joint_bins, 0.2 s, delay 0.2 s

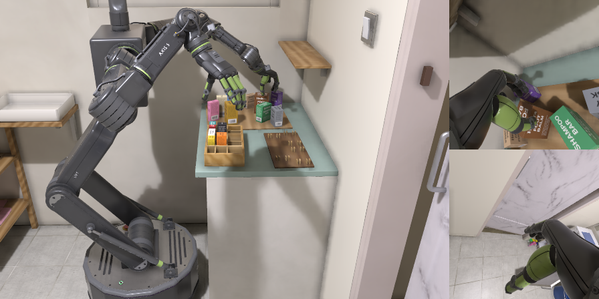R joints 142 96 -101 130 76 -111 62, 319 -443 344, 0 -1 -100, 79 -62 0, 96, tips 15 -12 123, 21 106 124, 4 106 125, -13 107 122, -28 104 102. L joints 100 31 -122 81 55 -66 90, 633 255 126, 4 17 -98, -89 -44 -12, 49, tips 15 -15 125, 24 -79 126, 6 -78 125, -10 -40 66, -22 -39 60. Torso joints 406. Base. Camera 171 -1453 708, 13 88 -45, 99 -15 0

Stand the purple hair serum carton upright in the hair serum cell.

128 128 128 128 128 128 128 255 128 128 128 128 128 128 128 128 128 128 128 128 128 128 128 119 121 131 94 133 136 110 130 128 128 128 128 128 128 128 128 128 128 128 128 128 128 128 128 128 128 128
